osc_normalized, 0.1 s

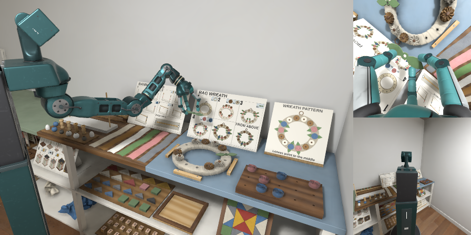R 706 -49 1080, 18 -20 -96, -57 77 -27, 44, tips 0 -47 153, 21 12 155, -18 10 154. Base. Camera -13 -1043 1535, 50 78 -38, 84 -54 0

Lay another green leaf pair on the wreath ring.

[-0.012, 0.000, -0.046, -0.001, -0.002, -0.042, 0.60, 0.000, 0.000, 0.000, 0.000, 0.000, 0.000, 0.000, 0.000, 0.000, 0.000, 0.000, 0.000]
